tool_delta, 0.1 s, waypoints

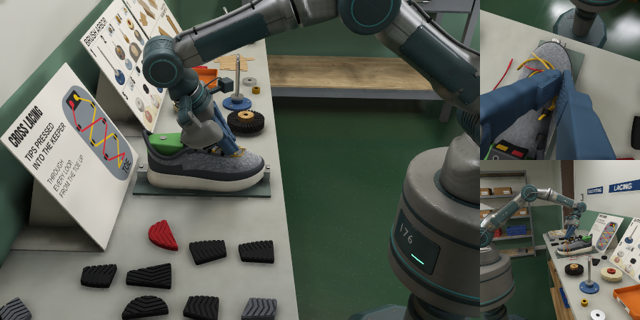R -10 538 887, 50 84 19, 8 17 -98, 0. Base. Camera 1502, 1 54 84, 100 -2 0

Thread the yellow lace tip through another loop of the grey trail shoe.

R498506505485478514499 B500500500
